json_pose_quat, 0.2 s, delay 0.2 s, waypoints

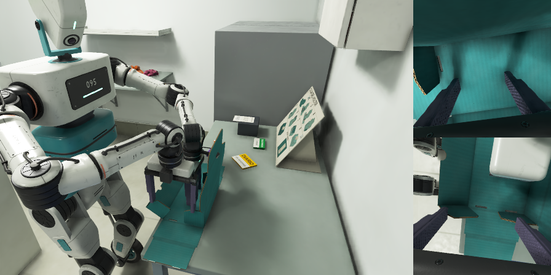R 462 -130 87, -6 5 -100, 100 -1 -6, 128. L 488 9 15, 1 0 -100, -2 -100 0, 84. Base. Camera 728 -693 650, -23 85 -47, 97 26 0
{"right": {"position": [0.462, -0.130, 0.087], "rotation": [0.039, -0.710, -0.703, 0.001], "gripper": 0.128}, "left": {"position": [0.488, 0.009, 0.015], "rotation": [0.000, 1.000, -0.008, 0.004], "gripper": 0.084}, "base": [0.000, 0.000, 0.000]}

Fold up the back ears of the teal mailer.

{"right": {"position": [0.481, -0.131, 0.074], "rotation": [0.038, -0.711, -0.702, 0.004], "gripper": 0.105}, "left": {"position": [0.487, 0.009, -0.005], "rotation": [0.002, 1.000, -0.010, -0.002]}}
